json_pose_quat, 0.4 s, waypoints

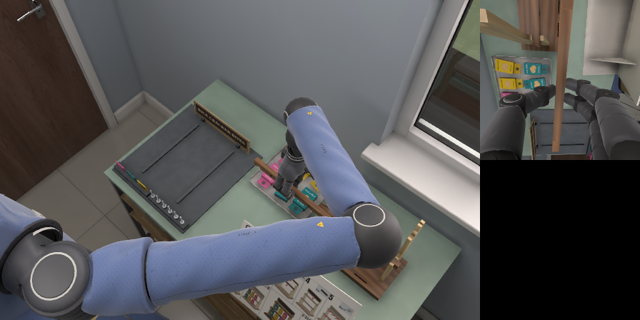R 701 -401 283, -5 2 -100, -97 22 5, 10, tips 0 -17 176, 15 16 178, -15 16 178. Base. Camera 18 -694 1620, 43 31 -85, 52 -85 -4
{"arm": {"position": [0.701, -0.401, 0.283], "rotation": [0.013, 0.623, -0.782, -0.023], "gripper": 0.010, "thumb": [0.000, -0.017, 0.176], "index": [0.015, 0.016, 0.178], "middle": [-0.015, 0.016, 0.178]}, "base": [0.000, 0.000, 0.000]}

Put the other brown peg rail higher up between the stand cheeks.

{"arm": {"position": [0.719, -0.545, 0.333], "rotation": [0.016, 0.626, -0.779, -0.020], "gripper": 0.000, "thumb": [0.000, 0.001, 0.168], "index": [0.015, 0.001, 0.172], "middle": [-0.015, 0.000, 0.172]}}
